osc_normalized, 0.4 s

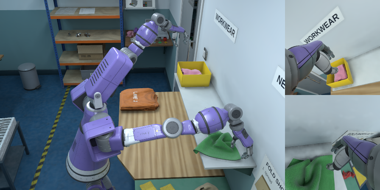R 621 -406 1227, -8 14 -99, 47 -87 -16, 50, tips 15 14 124, 21 79 125, 4 79 125, -13 80 122. L 615 257 1529, 27 -2 -96, -95 13 -28, 39, tips 15 -19 124, 21 -74 126, 4 -74 126, -12 -75 122. Base. Camera -138 -1058 2141, 29 78 -56, 94 -35 1

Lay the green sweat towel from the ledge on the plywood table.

[-0.002, -0.014, -0.035, 0.016, 0.003, -0.019, -0.04, 0.000, 0.000, 0.000, 0.000, 0.000, 0.000, 0.000, 0.000, 0.000, 0.000, 0.000, 0.000, 0.000, 0.000, 0.000, 0.000, 0.000, 0.000, 0.17, 0.000, 0.000, 0.000, 0.000, 0.000, 0.000, 0.000, 0.000, 0.000, 0.000, 0.000, 0.000, 0.000, 0.000, 0.000]
